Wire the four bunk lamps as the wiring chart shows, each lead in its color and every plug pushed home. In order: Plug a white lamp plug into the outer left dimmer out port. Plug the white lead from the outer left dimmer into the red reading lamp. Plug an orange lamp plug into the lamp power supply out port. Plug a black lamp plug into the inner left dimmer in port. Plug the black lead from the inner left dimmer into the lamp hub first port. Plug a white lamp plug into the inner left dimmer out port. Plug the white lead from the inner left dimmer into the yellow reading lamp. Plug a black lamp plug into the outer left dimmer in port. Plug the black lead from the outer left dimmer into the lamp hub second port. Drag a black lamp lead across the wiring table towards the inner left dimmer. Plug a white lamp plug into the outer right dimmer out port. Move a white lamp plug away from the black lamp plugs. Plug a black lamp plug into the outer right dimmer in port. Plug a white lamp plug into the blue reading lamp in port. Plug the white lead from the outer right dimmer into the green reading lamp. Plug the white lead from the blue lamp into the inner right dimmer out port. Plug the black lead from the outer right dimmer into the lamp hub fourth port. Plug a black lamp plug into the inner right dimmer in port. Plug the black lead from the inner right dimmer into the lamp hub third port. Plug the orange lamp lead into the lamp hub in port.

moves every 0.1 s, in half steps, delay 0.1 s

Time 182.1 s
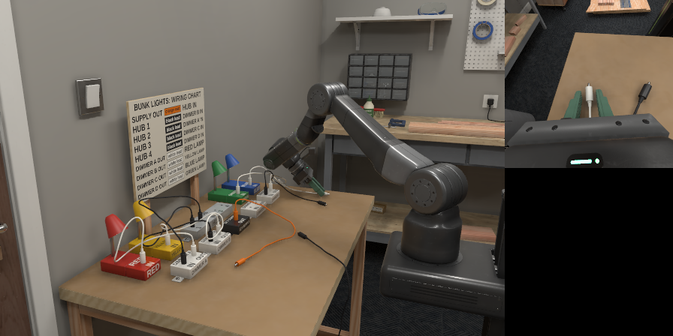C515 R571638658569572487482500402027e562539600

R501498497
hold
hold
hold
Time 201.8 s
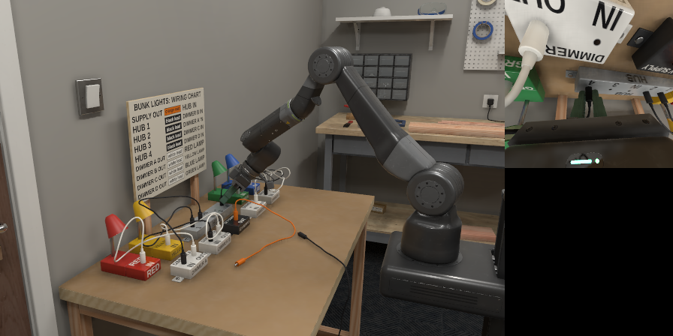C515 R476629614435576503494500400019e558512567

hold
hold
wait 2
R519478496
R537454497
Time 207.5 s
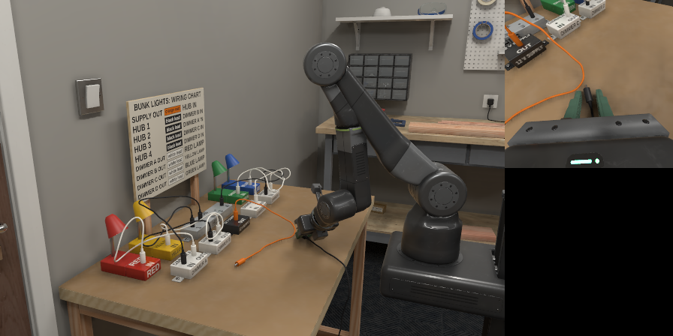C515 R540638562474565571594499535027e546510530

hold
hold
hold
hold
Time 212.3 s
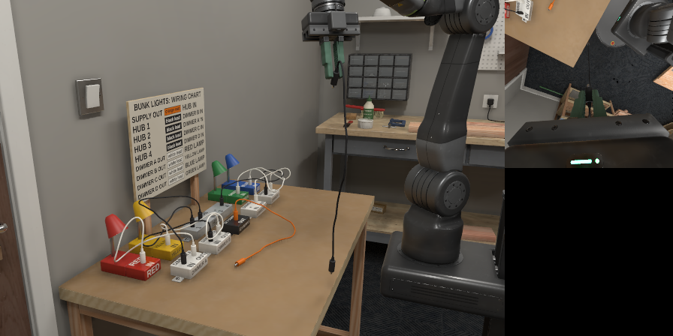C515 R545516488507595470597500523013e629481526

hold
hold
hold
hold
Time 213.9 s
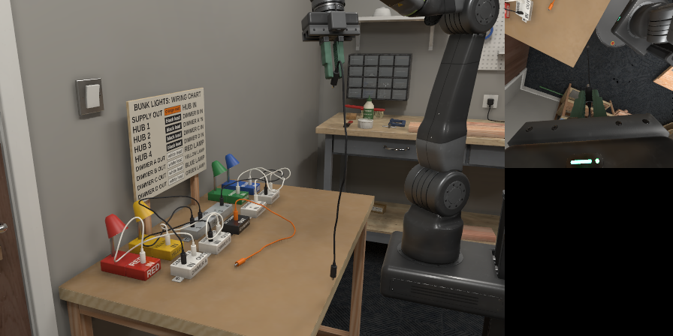C515 R545516488507595470597500523013e629481526

hold
hold
hold
hold
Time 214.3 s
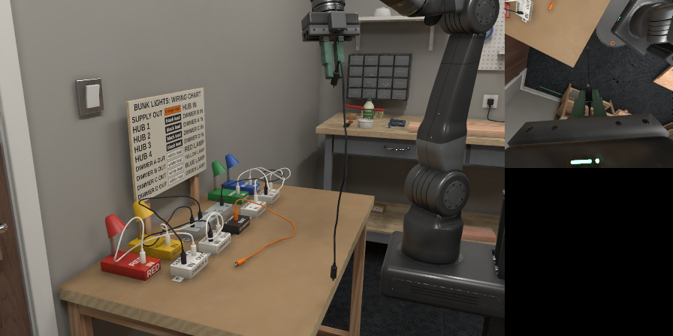C515 R545516488507595470597500523013e629481526

hold
hold
hold
hold
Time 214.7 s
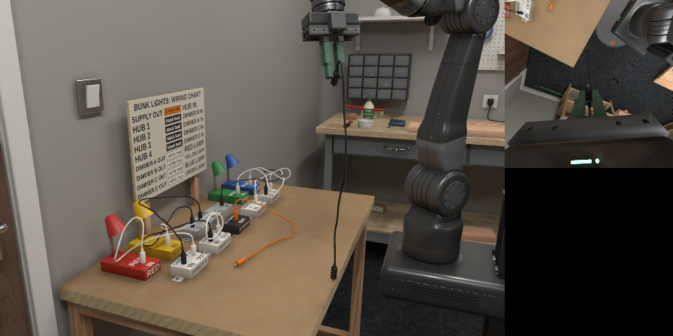C515 R545516488507595470597500523013e629481526

hold
hold
hold
hold
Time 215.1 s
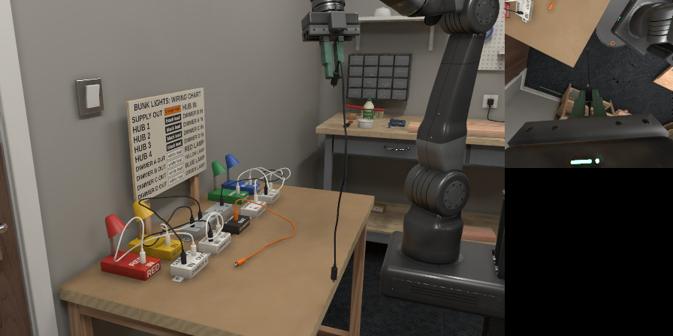C515 R545516488507595470597500523013e629481526

hold
hold
hold
hold
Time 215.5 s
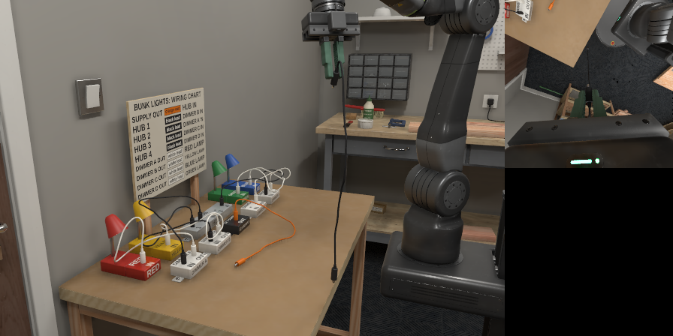C515 R545516488507595470597500523013e629481526

hold
hold
R495496519497510499500
R489490541493520500500
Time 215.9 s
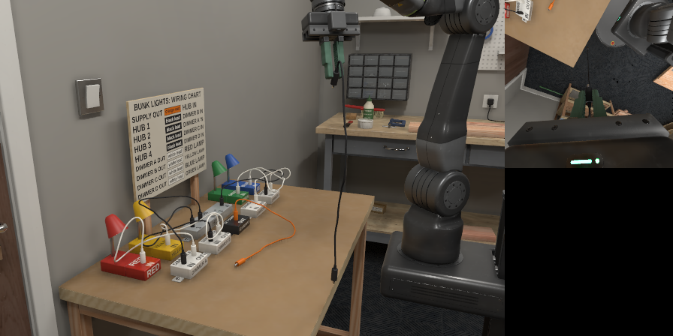C515 R544515489507595469598500520013e629481526

R484482567488532500500
R481480587486542499500
R482482603484550500500
R485486613485554502500
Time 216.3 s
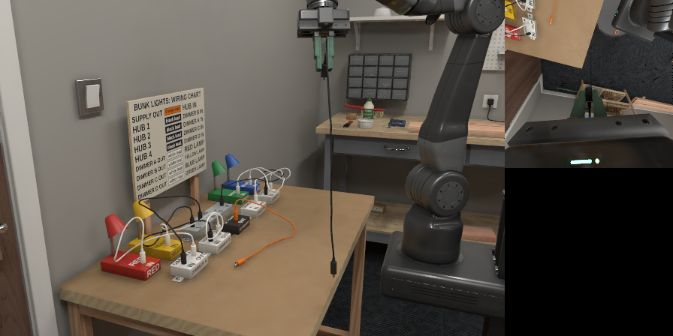C515 R541512504498592460600500495013e632481525

R490492617490554503500
R496498620492554502500
R502502622495552503500
R508504620498552504500
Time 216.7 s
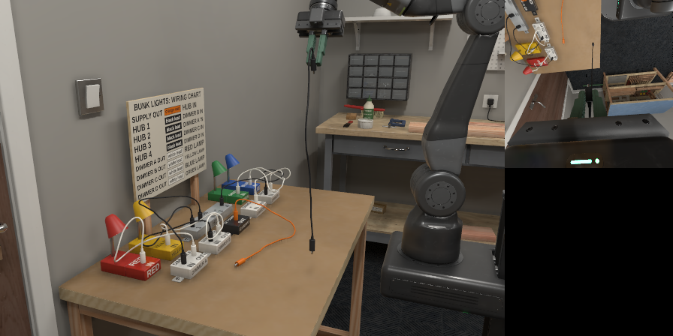C515 R539510534476587457587500451013e635481518

R517504620498550501500
R526506619498548501500
R537510615499546503500
R548514611499542503500
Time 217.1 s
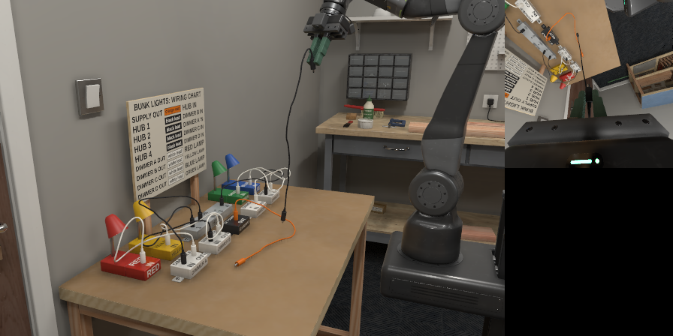C515 R544511556462586465567500426013e633481515

R555520607501540502500
R557526606500536500500
R558532603500534500500
R553540603501534502500
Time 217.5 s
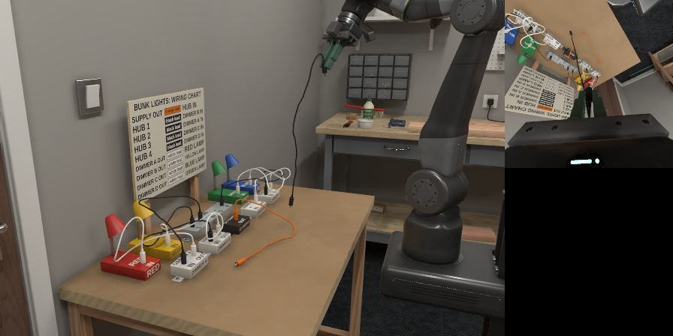C515 R557517583451584478540500408013e627481512

R545548601500530504500
R536556602499528505500
R524568597499526505500
R509580587500524507500
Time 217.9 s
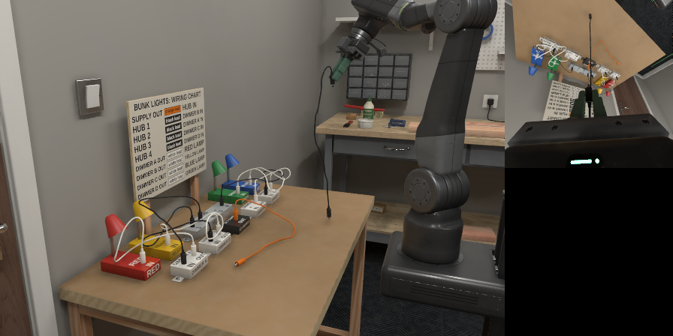C515 R566529605444582489519500402013e621480520

R484590567500522507500
R458596548501520506500
R436596526501518506500
R423594510501516506500
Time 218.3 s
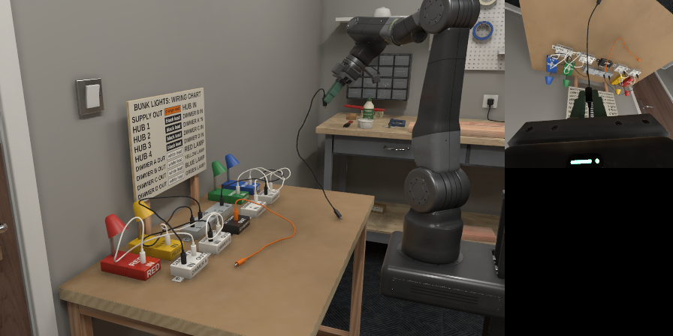C515 R558549617438578498504500400013e617481529

R417592500500514504500
R414588492500512504500
R412588489502510503500
R413588486502508503500
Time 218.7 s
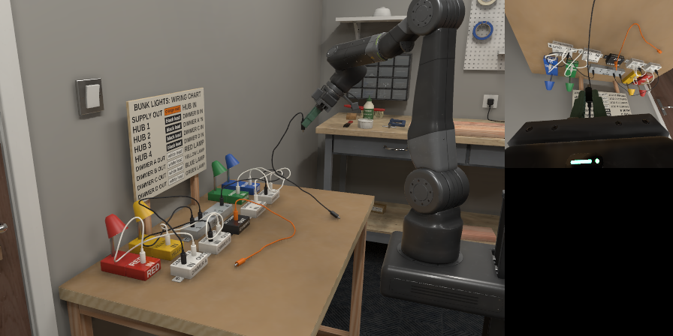C515 R540569616436576504494500400013e611482537

R416590484501508502500
R419592485501506502500
R424596484501504502500
R427598482500504500500
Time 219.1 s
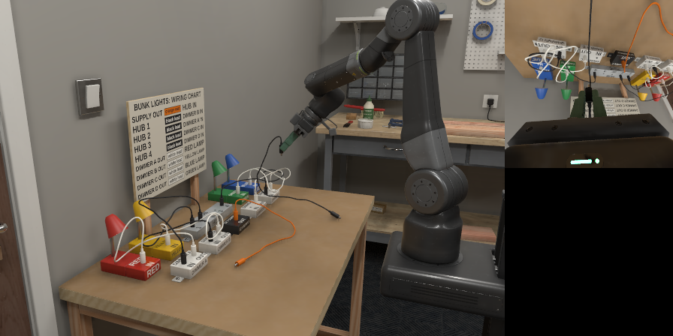C515 R523589614435576508489500401013e599485547

R429598481
R431600480500502500500
R434600478501502502500
R439596478
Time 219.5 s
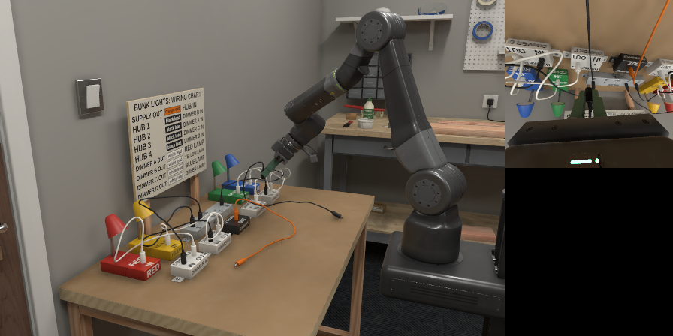C515 R508610611435576509486500401013e583493558

R454576481500500500500
R469554483
R484532488
R494518494
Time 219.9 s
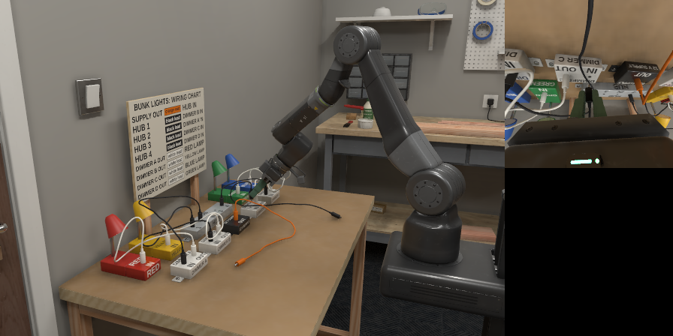C515 R501623609435576509486500401013e574499563

R501508497
hold
R501500497
hold
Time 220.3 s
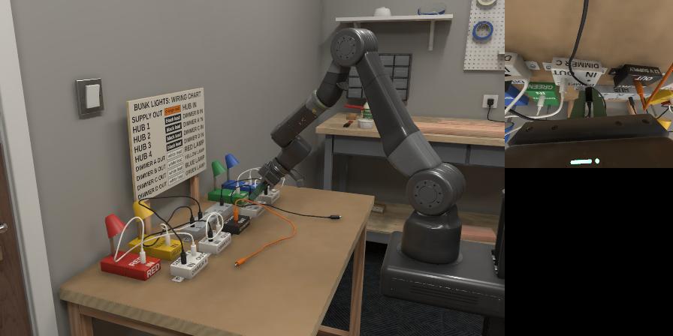C515 R501625609435576509486500401013e572501564

hold
hold
R501498497
R501498495
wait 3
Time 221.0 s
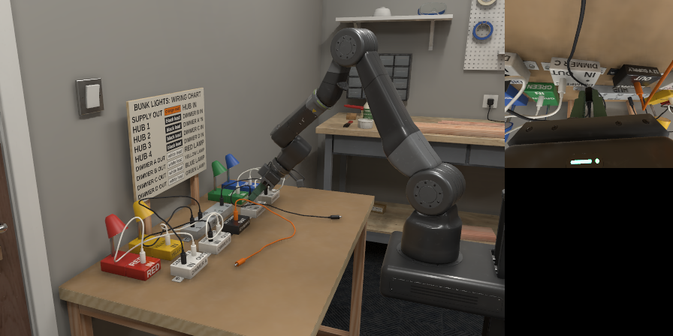C515 R501625608435576509486500401013e572501564

R500504500
R500510500
R500512500
R502510499
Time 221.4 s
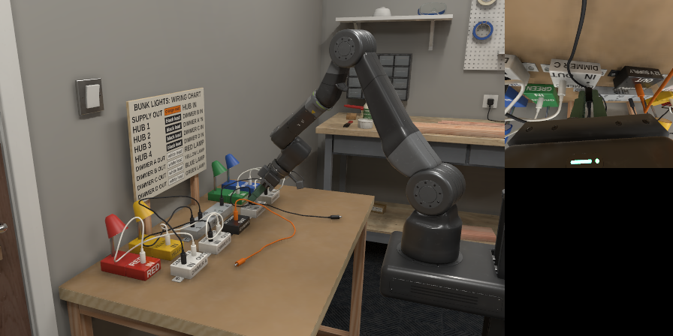C515 R501627608435576509486500401013e571502565

R502510499
R502512499
R502514499
R501518497
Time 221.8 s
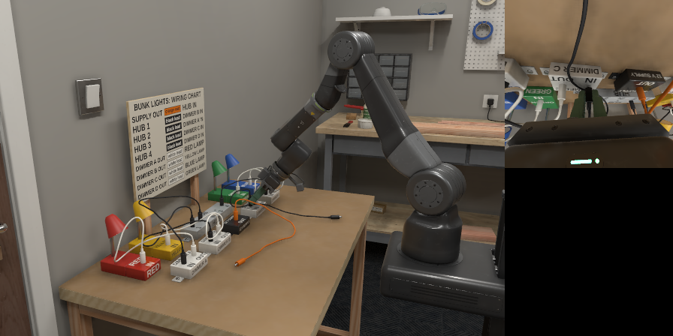C515 R501628608435575509486500401013e571503566

R501520497
R501518497501500497500
R501510497
R501502497
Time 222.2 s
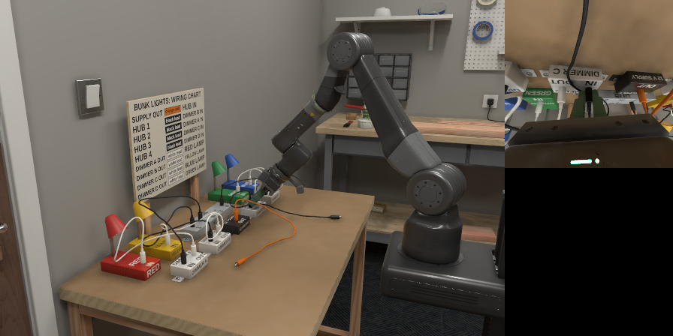C515 R501629608434575510486500401013e570503567

R501500497
R501498497
R502496499
hold
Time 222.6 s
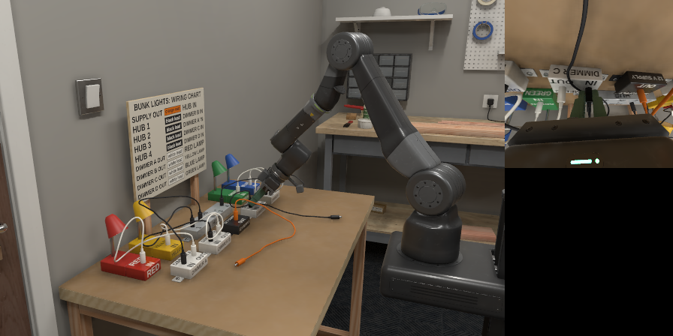C515 R501629608435576509486500401013e570503566

hold
R502496499500500500515
hold
hold
hold
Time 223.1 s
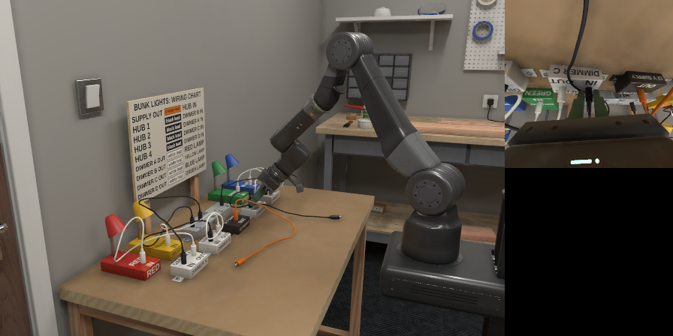C515 R501629608435576509486500401027e570503566

R501500497
hold
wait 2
R519480496
R537456492
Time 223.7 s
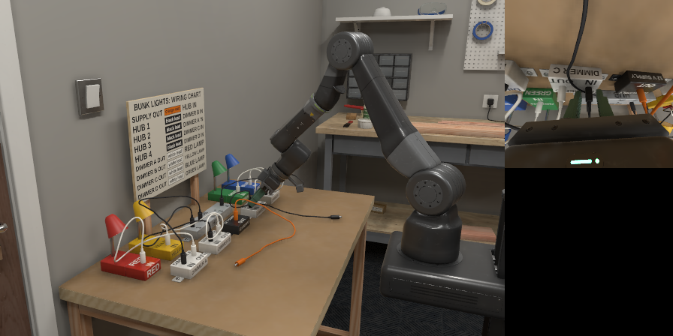C515 R501629608436576509486500401028e571502565

R552430490500500496500
R558418489498498489500
R556424488498496476500
R553438488496496461500
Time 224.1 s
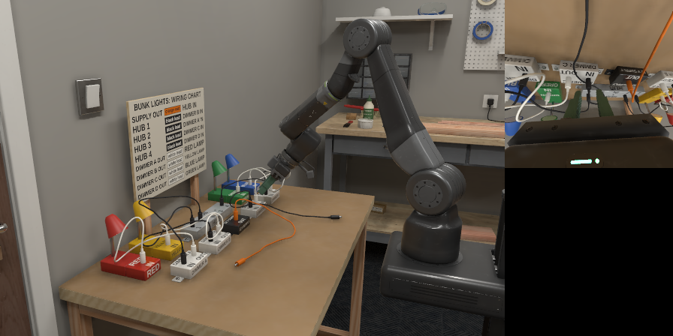C515 R513613606440579508487500401028e584491554

R553454488495496452500
R558468489495494447500
R558484489497494446500
R557496487497494444500
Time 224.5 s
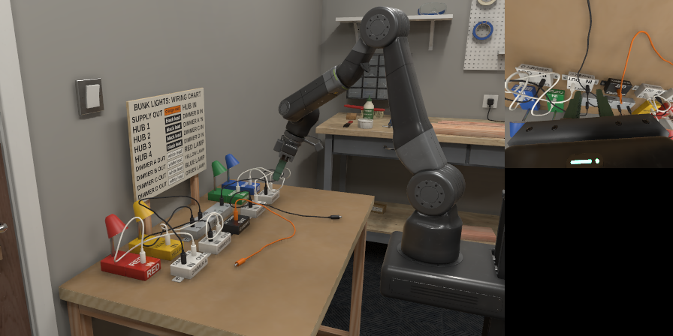C515 R523605604466594503491500400028e587488548

R556504488497494444500
R556512488497494444500
R556520488498494445500
R553526488498494445500
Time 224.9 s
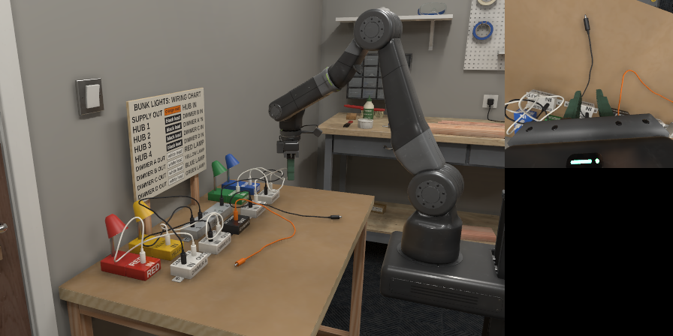C515 R537606601512599500496500400028e579492549

R553530488500494444500
R551536489500494444500
R552542490500494444500
R552546490501494446500
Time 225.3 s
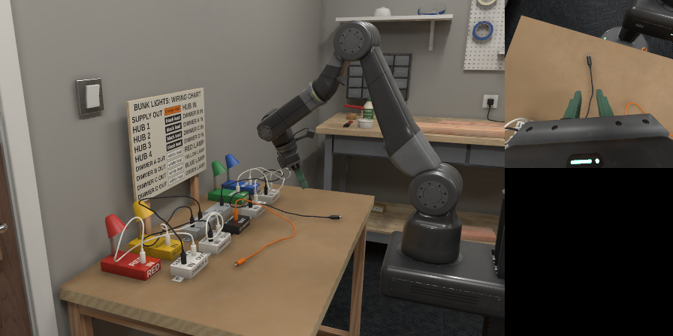C515 R548613599551586501501500400028e565501554

R548550491501494451500
R544552493502494455500
R536548495502496468500
R527540498502498483500
